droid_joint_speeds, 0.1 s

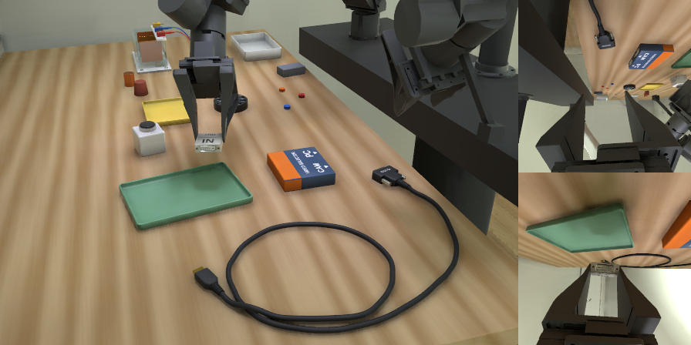R joints 30 47 79 13 61 -27, 520 43 841, 25 71 -66, -93 36 2, 39. L joints 1 -14 137 55 43 -83, 252 200 910, 0 -73 -68, 100 6 -6, 60. Camera 723 853 1230, -29 -83 -48, -94 34 -2

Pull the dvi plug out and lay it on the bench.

[0.00, 0.03, -0.03, 0.00, 0.00, 0.00, 0.61, 0.00, 0.00, 0.00, 0.00, 0.00, 0.00, 0.20]
